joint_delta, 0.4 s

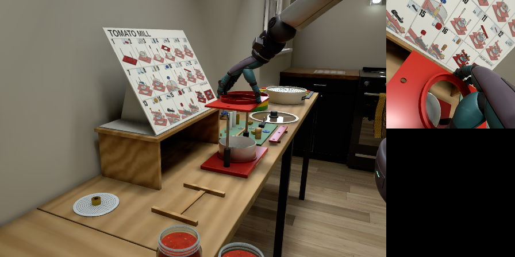R joints -15 17 -37 108 41 26 -45, 540 -112 210, 1 -1 -100, 99 -10 1, 96, tips 15 -18 120, 21 112 120, 4 114 121, -13 109 120, -29 106 101. Torso joints 707. Base. Camera 229 794 395, 44 -85 -29, -89 -46 0

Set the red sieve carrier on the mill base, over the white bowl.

R496512496511533485468500t499514503i499487504m500491502r500498501l500500500 B500500500
